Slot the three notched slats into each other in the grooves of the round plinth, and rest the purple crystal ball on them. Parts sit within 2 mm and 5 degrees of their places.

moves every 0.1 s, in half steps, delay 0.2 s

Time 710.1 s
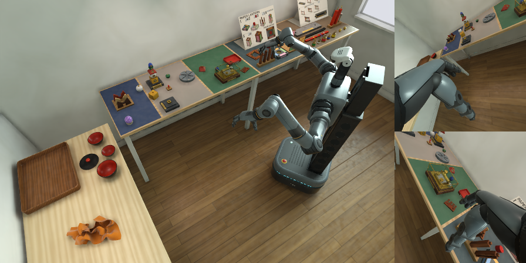C551 R625773665500600499412500548096t517487622i529606624m506607625r482607621e718779669 L555753466500600500588500452096t517513622i529394624m506393625r482393621e641762436

hold
R500496500 L500496500
R500486500e500486500 L500486500e500486500
R500472500e502472500 L500472500e500472500
R502460500e500462500 L502460500e500462500
R502452500e496456499 L502450500e500454502
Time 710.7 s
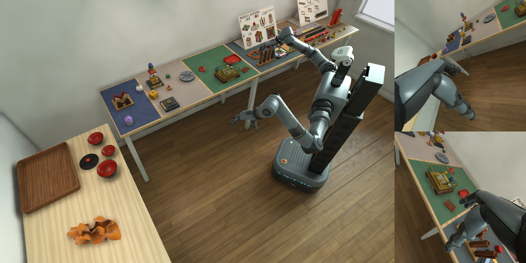C551 R625770665500600499412500548096t517487622i529606624m506607625r482607621e718775669 L555750466500600500588500452096t517513622i529394624m506393625r482393621e641759436

R500452500e498456500 L500452500e500454502
R500458500e498460500 L500458500e500458500
R500458500e500460500 L500458500e500458500
R500458500e500458500 L500458500e500458500
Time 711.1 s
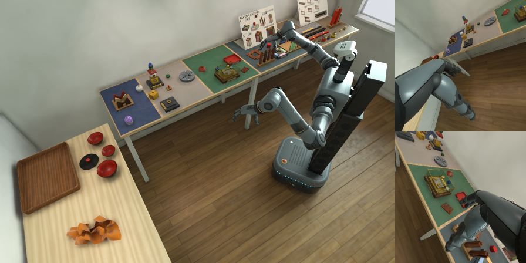C551 R625760665500600499412500548096t517487622i529606624m506607625r482607621e718766669 L555740466500600500588500452096t517513622i529394624m506393625r482393621e641749436

R500460500e502458500 L500460500e500460500
R500462500e502460500 L500462500e500462500
R500462500e500464500 L500462500e500464500
R500462500e500462500 L500460500e500462500
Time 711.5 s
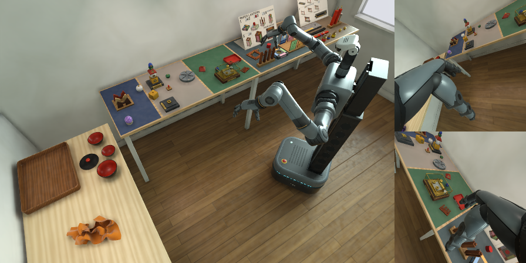C551 R625751665500600499412500548096t517487622i529606624m506607625r482607621e718757669 L555731466500600500588500452096t517513622i529394624m506393625r482393621e641740436

R500462500e502462500 L500462500e500462500
R500464498e500464500 L500464500e500464500
R500464500e500466500 L500464500e500464500
R500472500e504468499 L500472500e502470499
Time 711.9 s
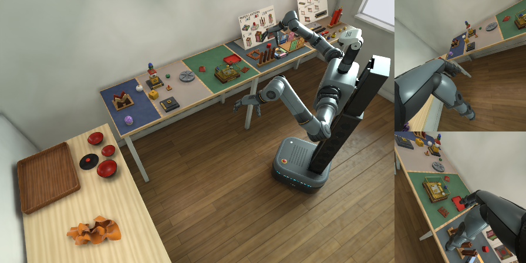C551 R625742665500600499412500548096t517487622i529606624m506607625r482607621e718748669 L555722466500600500588500452096t517513622i529394624m506393625r482393621e641731436

R500484500e506478499 L502484500e503482497
hold
L500500500
R500500500
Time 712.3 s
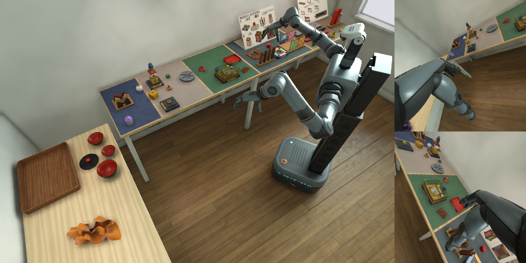C551 R625738665500600499412500548096t517487622i529606624m506607625r482607621e718744669 L555718466500600500588500452096t517513622i529394624m506393625r482393621e641727436

hold
hold
B501500501
B505500506
B511500513
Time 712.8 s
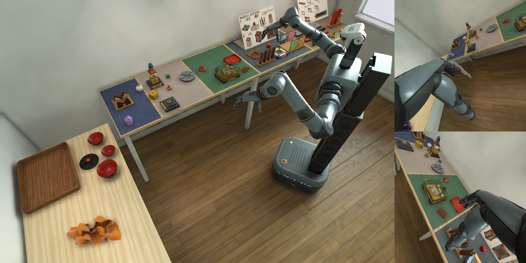C551 R625739665500600499412500548096t517487622i529606624m506607625r482607621e718744670 L555718466500600500588500452096t517513622i529394624m506393625r482393621e641727436

B518500521
R494502501 L494502499 B523501527
L496502499 B529501533
B534501538
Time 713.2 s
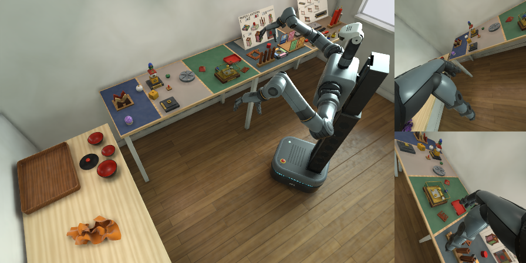C551 R615738664500600499410500544096t517487622i529606624m506607625r482607621e705744673 L553718462500600500590500456096t517513622i529394623m506393625r482393621e641727435

B539502542
L498500500 B544502550
R496502499 B549502554
R495500497 L499502498 B553503558
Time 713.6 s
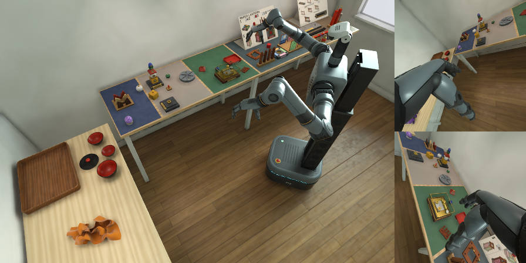C551 R586738657500600499405500532096t517487622i529606624m506607625r482607621e672744677 L550718448500600500594500467096t517513622i529394623m506393625r482393621e640727432

B557503563
B560504567
B564504569
L499502498 B566505573
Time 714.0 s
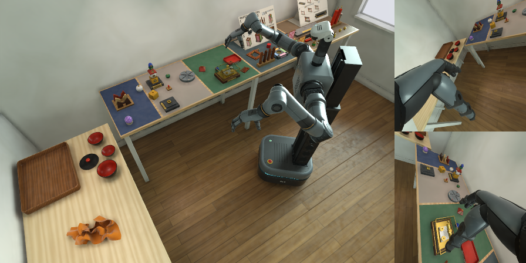C551 R544738640500600499401500515096t517487622i529606624m506607625r482607621e623744675 L548718429500600500599500485096t517513622i529394623m506393625r482393621e639728429

L499502496 B569505575
B570505578
B571505578
B573506580
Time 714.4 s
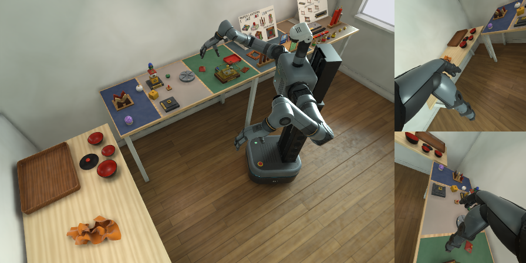C551 R498739608501600499400500491096t517487622i529606623m506607625r482607621e567744661 L550718404500600500600500508096t517513622i529394623m506393625r482393621e639728425

L500500498 B572506580
R501500496 B572506578
B572506577
R502498499 B571506576
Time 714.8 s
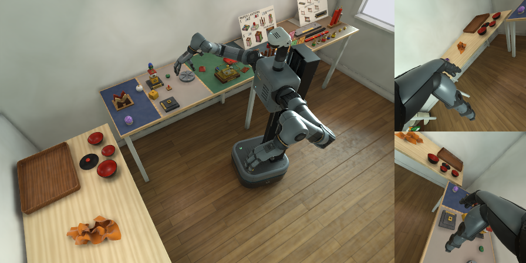C551 R458739563501600500406501467096t517487622i529606623m506607625r482607621e511744631 L559718378500600500595500533096t517513622i529394623m506393625r482393621e639728421

B569505575
B567505572
B565505570
B562505568
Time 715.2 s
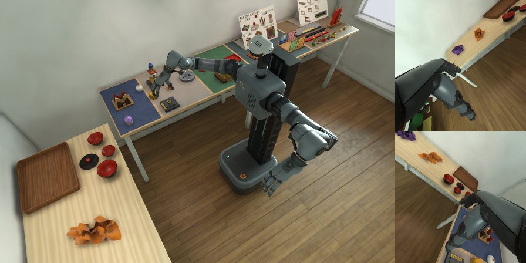C551 R430739512501600500416501446096t517487622i529606623m506607625r482607621e467744591 L572718356500600500584500554096t517513622i529394623m506393625r482393621e641728417

B558504563
B555504559
R501498502 B550504554
B545503548
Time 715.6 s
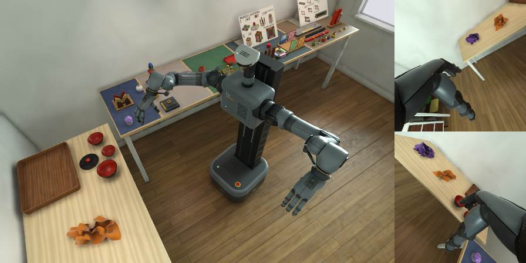C551 R417739463501600500429501429096t517487622i529606623m506607625r482607621e437744549 L589718340500600500571500570096t517513622i529394623m506393625r482393621e643728414

L501498502 B541503541
B536502536
B531502530
R501498504 B525502523
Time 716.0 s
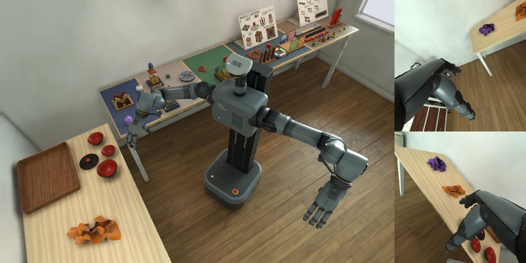C551 R415738426501600500441501419096t517487622i529606623m506607625r482607621e421744516 L604718331500600500559500581096t517513622i529394623m506393625r482393621e645727413

L500498502 B520501517
R501498506 B513501509
B508501505
L499498506 B503501501
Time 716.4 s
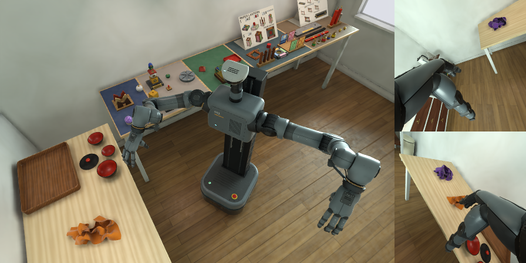C551 R416738407501600500448501415096t517487622i529606623m506607625r482607621e416744500 L611718327500600500553500585096t517513622i529394623m506393625r482393621e645727411

B501501497
B503501492
B505501487
B508501479
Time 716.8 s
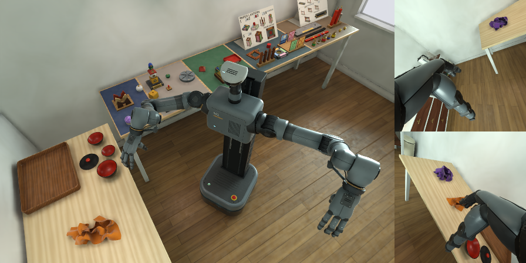C551 R414738407501600500447500415096t517487622i529606623m506607625r482607621e415744500 L609718326500600500553500585096t517513622i529394623m506393625r482393621e644727409

R496502499 L495500497 B510501471
B512500464
B514500457
R498500501 L498500500 B516500451
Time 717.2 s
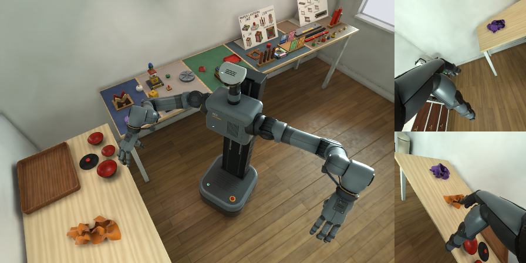C551 R408738411500600500443500418096t517487622i529606623m506607625r482607621e414744506 L598718319500600500558500582096t517513622i529394623m506393625r482393621e636727400

B518500446
R498502500 B519499439
L496500501 B521499434
R499500504 B523499429
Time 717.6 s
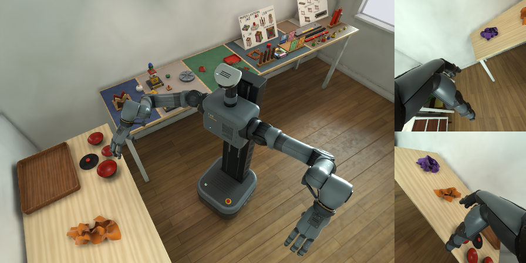C551 R394738424501600500433500426096t517487622i529606623m506607625r482607621e412744517 L571718308500600500568500574096t517513622i529394623m506393625r482393621e618727382

L498498501 B524498425
B526498419
B527497417
B528497415
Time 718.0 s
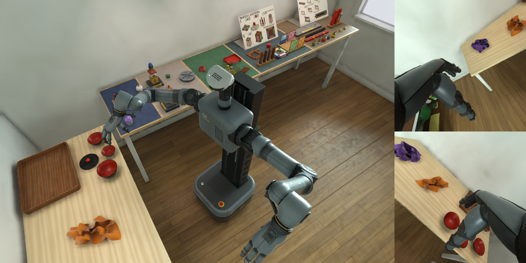C551 R378738446500600500420500440096t517487622i529606623m506607625r482607621e414744535 L530718298500600500580500560096t517513622i529394623m506393625r482393621e589727362

L498500501 B529497412
B530496413
B531496410
B531496411
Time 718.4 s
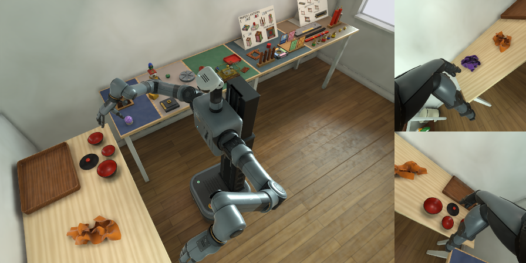C551 R364738476501600500408500460096t517487622i529606623m506607625r482607621e420744555 L477718298500600500592500539096t517513622i529394623m506393625r482393621e549727345

R499500504 B531496413
B531496413
B532496413
B532496415
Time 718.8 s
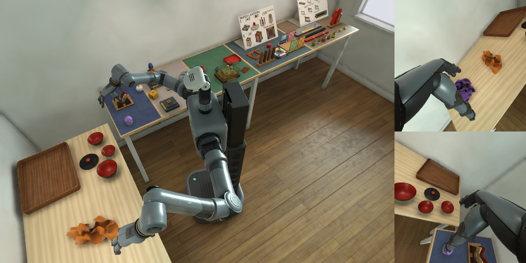C551 R358738514501600500401501486096t517487622i529606623m506607625r482607621e433744575 L419718312500600500599500513096t517513622i529394623m506393625r482393621e501727339

B532496416
B531496418
B530496420
R502500500 B530496422
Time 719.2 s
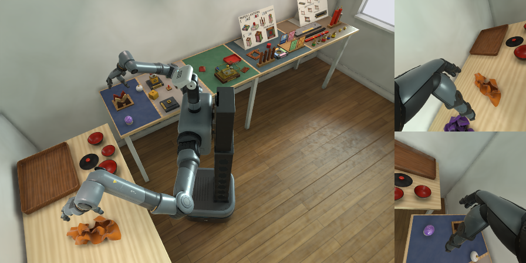C551 R361738552500600500401501513096t517487622i529606623m506607625r482607621e450744591 L367719341500600500599500487096t517513622i529394623m506393625r482393621e454727345

B529496425
L502498500 B528496428
B527497431
B526497434
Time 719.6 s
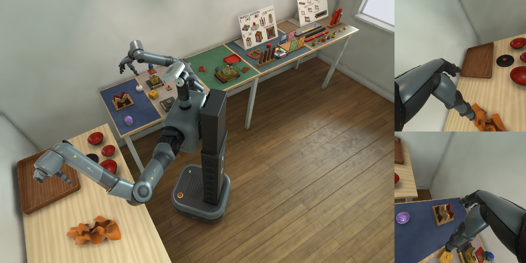C551 R374739586500600499407501537096t517487622i529606623m506607625r482607621e469744601 L327718380500600500593500462096t517513622i529394623m506393625r482393621e412727362

B524497437
B523497439
B522497444
R500500500 B520497450
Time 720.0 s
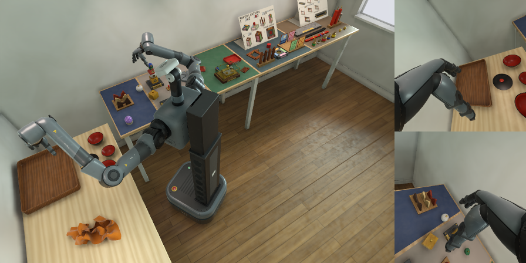C551 R390739611500600499417500556096t517487622i529606623m506607625r482607621e486744606 L301718420500600500583500444096t517513622i529394623m506393625r482393621e381727384

L501500496 B518497455
B516498459
R500498498 B514498464
B513498468
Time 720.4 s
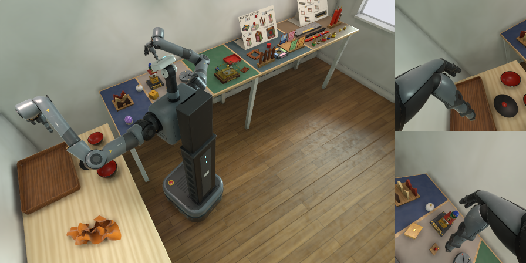C551 R407739628500600499428501569096t517487622i529606623m506607625r482607621e500744608 L287718454500600500572500431096t517513622i529394623m506393625r482393621e361727404

B511498472
B509498478
B507498483
R499498496 L501498494 B504498487
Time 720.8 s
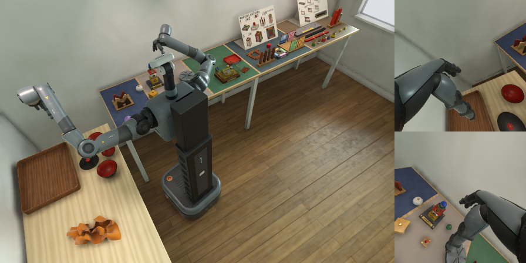C551 R418739638500600499435501576096t517487622i529606623m506607625r482607621e508744608 L281718476500600500565500424096t517513622i529394623m506393625r482393621e351727418

B502498492
hold
hold
hold
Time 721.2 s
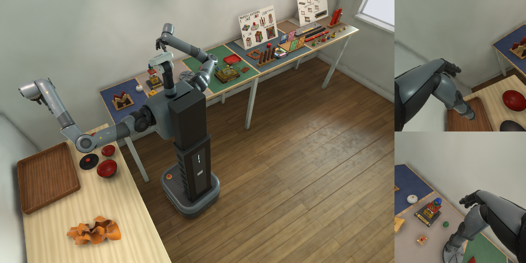C551 R421738640500600499437500578096t517487622i529606623m506607625r482607621e509744608 L280718483500600500562500422096t517513622i529394623m506393625r482393621e348727421

B500500500
hold
Rr501490501
Rr504458495
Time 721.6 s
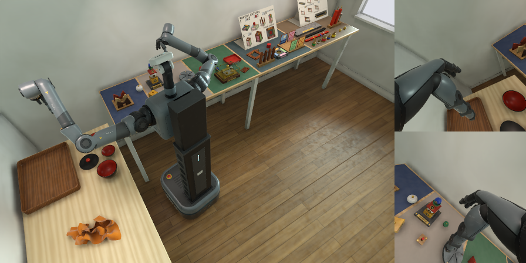C551 R421738640500600499437500578096t517487622i529606623m506607625r482607621e509744608 L280718483500600500562500422096t517513622i529394623m506393625r482393621e348727421

Rr505437468
Rr504449448
Rr501477454
hold
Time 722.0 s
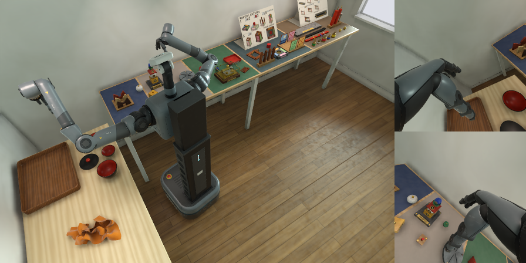C551 R421738640500600499437500578096t517487622i529606623m506607625r487551603e509744608 L280718482500600500562500422096t517513622i529394623m506393625r482393621e348727421

Rr500500492
hold
R491506496t500506502i499494501m500494500
R476516488t500511502i499489501m500488500
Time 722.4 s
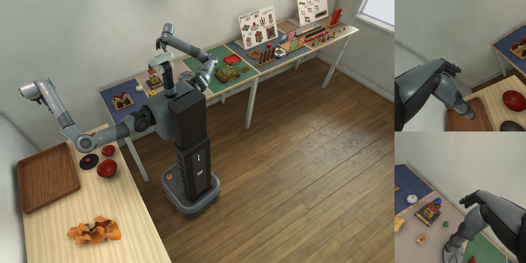C551 R421738640500600499437500578096t517487622i529606623m506607625r487540567e509744608 L280718482500600500562500422096t517513622i529394623m506393625r482393621e348727421

R454526477500502500500t500512502i499489501m500488500
R434538468500504500500t500511500i499488500m500488500
R423546461500504500500t500509500i499488500m500488500
R420550458500504500500t500509500i499489500m500488500
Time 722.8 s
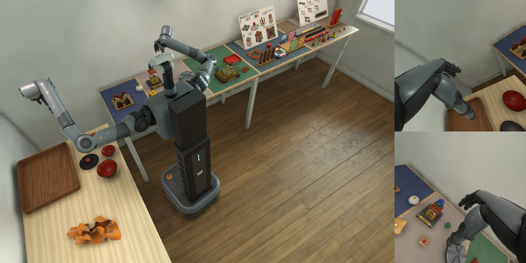C551 R414743636500600499438501579080t517499624i528594625m506595625r487540567e503746609 L280718483500600500562500422096t517513622i529394623m506393625r482393621e348727421

R420550458500504500500t500511500i499489500m500488500
R419550460500504502500t500510500i499488500m500488500
R419550460500504502500t500509500i499490500m500490500
R420548458502504500500t500509500m500495500
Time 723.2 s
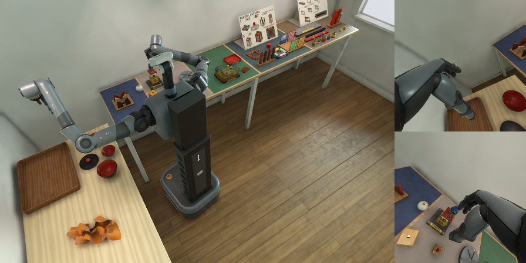C551 R396754627501600499440501580053t517511624i527580625m506580625r487540567e489750610 L280718483500600500562500422096t517513622i529394623m506393625r482393621e348727421

R418550458502504500500t500501499
R418550458500504502500t501512498i499493499m500492498r500500498
R420548458500504502500t500503500i500500499m500499500r500500501
R419550460500504500500t500508499i500497499m500496499r500500499
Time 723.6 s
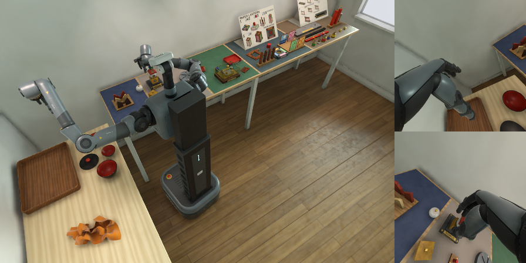C551 R378765618501600500443501582037t517518624i526571625m506573625r487540567e474753608 L280718483500600500562500422096t517513622i529394623m506393625r482393621e348727421

R419550460500504500500t499498501i500503501m500503501r500500501e432504475
R420548458500504502500i500502501e435502472
R420548458501504502500
R420550458501504502500t500499500
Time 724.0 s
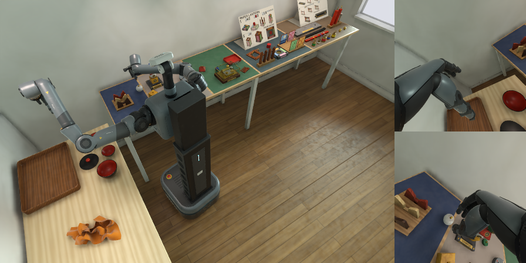C551 R360776608501600499446501584030t517524623i526570625m506570624r487540566e458755602 L280718483500600500562500422096t517513622i529394623m506393625r482393621e348727421

R425552461500504502500
R434556468
R452554476500502500500
R478548489
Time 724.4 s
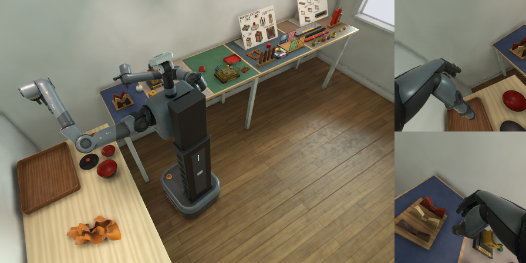C551 R343787599500600500448501586033t517522624i526571625m506571625r487540567e444756592 L280718482500600500562500422096t517513622i529394623m506393625r482393621e348727421

R494532499
R501516502
hold
hold
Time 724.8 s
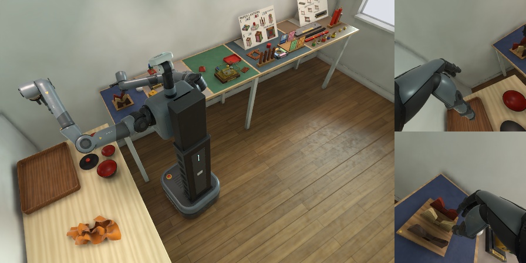C551 R338796597501600500449501586033t517522624i526571625m506571625r487540567e441758589 L280718482500600500562500422096t517513622i529394623m506393625r482393621e348727421

R500502500t500501500i500498500m500499500
R502514500500500502500t500506500i499494500m500495500
R502530500500498502500
R502538500t500505500i499494500m500495500e506510501
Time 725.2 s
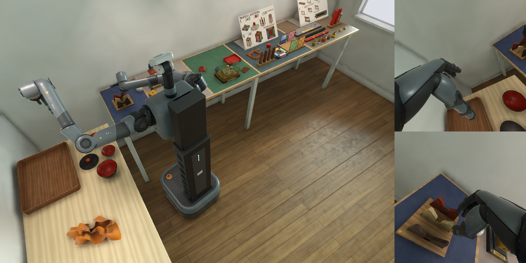C551 R338797597500600500449500586032t517523624i526570625m506571625r487540567e442759589 L280718482500600500562500422096t517513622i529394623m506393625r482393621e348727421

R502538500t500504500i499494500m500495500
R500534500t500504500i499494500m500495500
R500532500t500505500i499493500m500495500
R500518500t500505500i499493500m500495500
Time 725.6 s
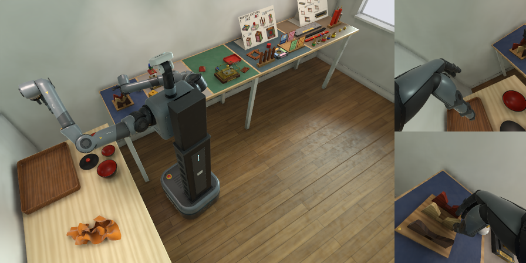C551 R339805597500600500448500585018t517529624i525562625m506564625r487540567e443762589 L280718483500600500562500422096t517513622i529394623m506393625r482393621e348727421

Rt500505500i499493500m500495500
Rt500500499i500497499m500495500
Rm500494500
Rm500494500
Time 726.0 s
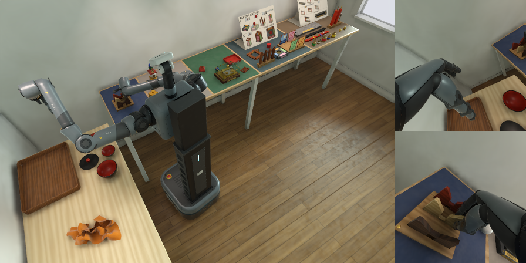C551 R339808597500600500448500585008t517533624i524556626m506558625r487540567e443763588 L280718483500600500562500422096t517513622i529394623m506393625r482393621e348727421

Rt501507499i500495499m500498499
R502500500t502520495i499490497m500495496r500500498
Rt503530489i499485494m500490493r500500497
Rt504531486i499483492m500487492
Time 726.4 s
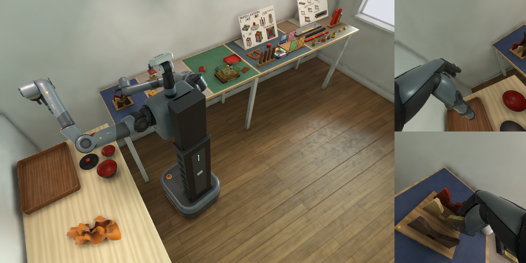C551 R339808597500600500448500585007t517532624i524555625m506555625r487540567e443763588 L280718483500600500562500422096t517513622i529394623m506393625r482393621e348727421

R500498500t504531486i498481492m500485492r500500497
R500486500r500500497
R500470500r500500497
R500450500r500500497
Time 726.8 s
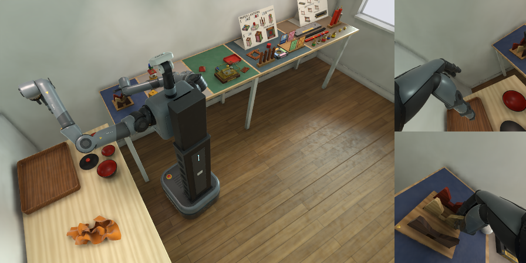C551 R339808597500600499448500585004t516535623i524555625m506555624r487540563e443763589 L280718482500600500562500422096t517513622i529394623m506393625r482393621e348727421

R500434498
R502424500r500501497
R502426500e493464511
R500438500
